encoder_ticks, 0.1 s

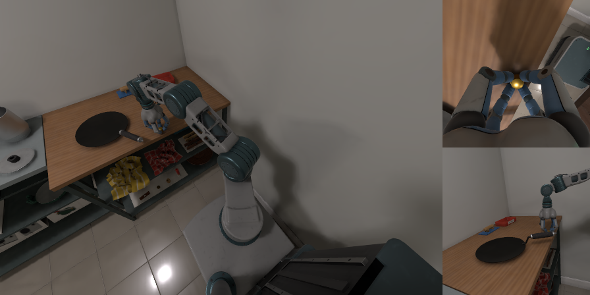R joints 30 -50 52 58 2 70 -140, 687 82 19, 0 -1 -100, -92 38 -1, 20, tips 0 -20 156, 23 0 157, 0 19 157, -17 0 157. Torso joints 518. Base. Camera 1 123 661, 49 -32 -81, -55 -83 0
2389,1485,2640,2705,2071,2848,458,20,0,-20,156,23,0,157,0,19,157,-17,0,157,518,0,0,2048

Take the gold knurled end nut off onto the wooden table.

2390,1484,2640,2705,2071,2848,458,26,0,-24,156,27,0,157,0,23,157,-21,0,157,518,0,0,2048
